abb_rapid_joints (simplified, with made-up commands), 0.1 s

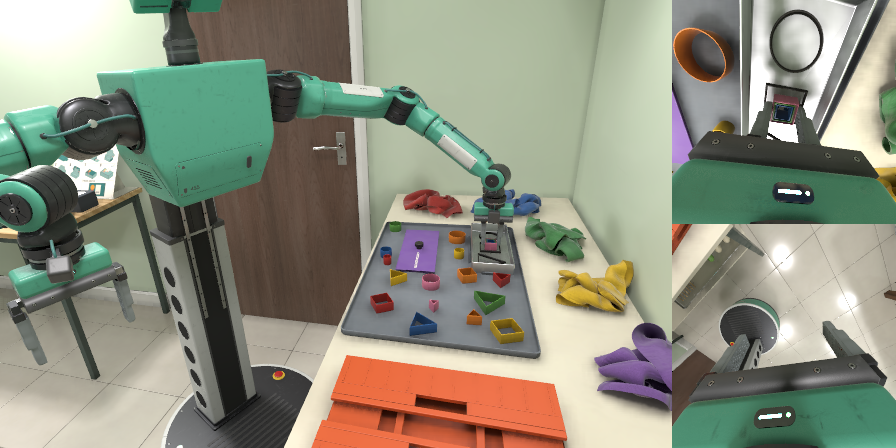R joints 14 86 -18 132 -95 90 -137, 382 -409 281, 0 0 -100, 0 -100 0, 110. L joints 63 70 -98 65 97 -56 -70, 511 677 35, 0 -1 -100, 88 47 0, 35. Torso joints 762. Base. Camera 1008 -503 640, -65 65 -39, 73 69 -7
T_ROB_R: MoveAbsJ [13.8,86.2,-17.9,132.2,-95.5,89.5,-136.7], v10, fine, tool0;
T_ROB_R: g_MoveTo 110.0;
T_ROB_L: MoveAbsJ [62.9,70.4,-98.0,64.6,97.3,-55.5,-69.7], v10, fine, tool0;
T_ROB_L: g_MoveTo 34.5;
Set_torso [762.2];
Set_base [0.0,0.0,0.0];

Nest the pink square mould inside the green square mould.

T_ROB_R: MoveAbsJ [13.8,86.1,-17.9,132.2,-95.5,89.6,-136.7], v10, fine, tool0;
T_ROB_L: MoveAbsJ [62.9,70.3,-98.0,64.5,97.3,-55.6,-69.7], v20, fine, tool0;
T_ROB_L: g_MoveTo 49.5;
Set_base [0.0,-0.1,0.0];
